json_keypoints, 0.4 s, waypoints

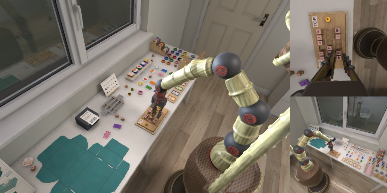R 525 73 96, 0 0 -100, -95 -32 0, 22. Base. Camera 21 688 1085, 50 -48 -72, -64 -77 7
{"arm": {"points": [525.3, 73.2, 216.3, 544.9, 79.7, 96.1, 504.7, 66.1, 96.4]}, "base": [0.0, 0.0, 0.000]}

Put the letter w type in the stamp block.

{"arm": {"points": [526.5, 73.2, 223.3, 545.6, 79.7, 103.1, 505.3, 66.1, 103.5]}}
